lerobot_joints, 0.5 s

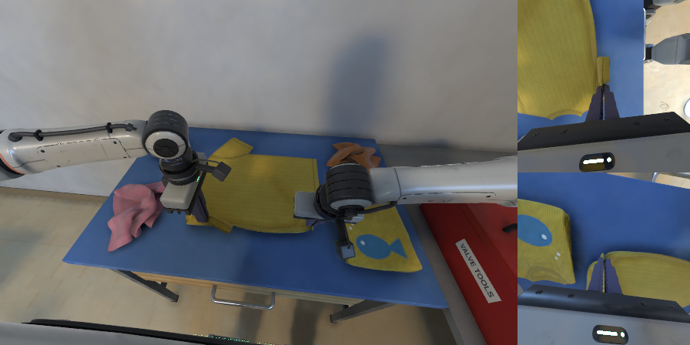R joints 85 34 -105 121 -119 77 -87, 414 -109 828, 28 0 -96, 1 100 0, 5. L joints 78 47 -87 119 80 -89 -19, 385 178 860, 0 0 -100, -100 1 0, 5. Torso joints 350. Base. Head 6 49. Camera 148 8 1316, 66 7 -75, 10 -99 0
{"right_j1.pos": 85.4, "right_j2.pos": 34.2, "right_j3.pos": -105.0, "right_j4.pos": 121.1, "right_j5.pos": -119.5, "right_j6.pos": 77.4, "right_j7.pos": -87.0, "right_grip.pos": 4, "left_j1.pos": 78.2, "left_j2.pos": 47.4, "left_j3.pos": -87.2, "left_j4.pos": 118.6, "left_j5.pos": 80.4, "left_j6.pos": -88.7, "left_j7.pos": -19.4, "left_grip.pos": 4, "t1.pos": 349.8, "forward.pos": 0.0, "left.pos": 0.0, "turn_left.pos": 0.0, "pan.pos": 5.8, "tilt.pos": 48.7}

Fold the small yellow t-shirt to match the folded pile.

{"right_j1.pos": 88.0, "right_j2.pos": 32.0, "right_j3.pos": -102.5, "right_j4.pos": 108.4, "right_j5.pos": -103.1, "right_j6.pos": 76.6, "right_j7.pos": -100.8, "right_grip.pos": 5, "left_j1.pos": 80.9, "left_j2.pos": 42.5, "left_j3.pos": -84.9, "left_j4.pos": 105.6, "left_j5.pos": 83.4, "left_j6.pos": -90.8, "left_j7.pos": -27.7, "left_grip.pos": 5, "t1.pos": 349.2, "forward.pos": 0.0, "left.pos": 0.0, "turn_left.pos": 0.0, "pan.pos": 5.6, "tilt.pos": 48.7}
